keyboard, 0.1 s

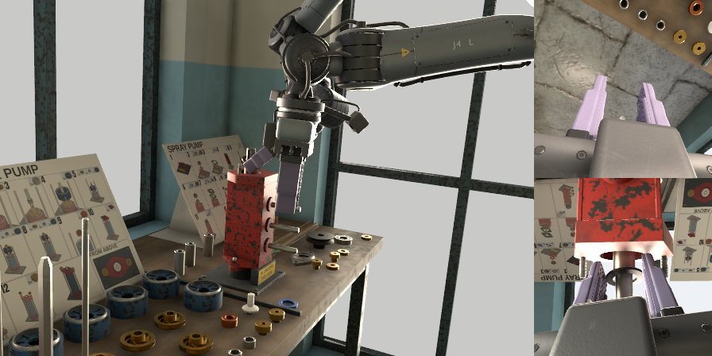R -13 180 1128, -66 65 38, -39 14 -91, 41. L 42 176 752, -6 100 -6, 16 7 98, 36. Base. Camera 452, 1 18 98, 100 -7 0

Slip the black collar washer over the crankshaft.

R> k1 l3 x6
